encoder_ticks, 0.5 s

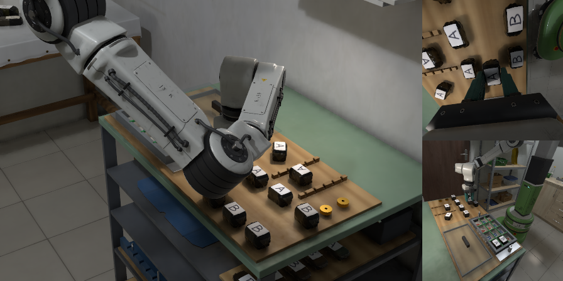R joints 63 52 -98 110 -128 96 134, 693 26 92, 0 0 -100, -100 -7 0, 36. Torso joints 494. Base. Camera 73 -993 871, 41 75 -52, 88 -47 1
2760,2643,937,3296,593,3142,3568,36,494,0,0,2048

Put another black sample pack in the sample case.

2665,2686,953,3335,641,3161,3472,34,494,0,0,2048
